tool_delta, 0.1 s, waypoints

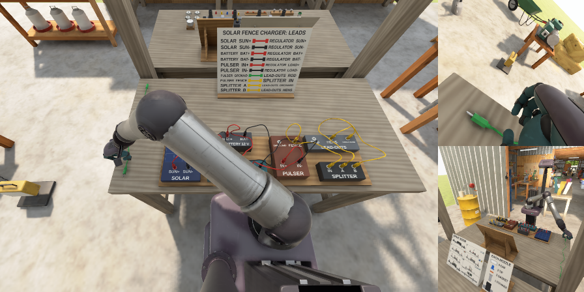R -432 745 327, 0 100 0, -100 0 -1, 13, tips 17 27 106, 17 67 108, 6 43 74, -10 40 66, -21 40 59. Base. Head 0 62. Camera 1643, 0 88 47, 100 0 0

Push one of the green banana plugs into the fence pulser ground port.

R530497547499499501501t500499501i500500500m501500499r500500500l499500500 E501499
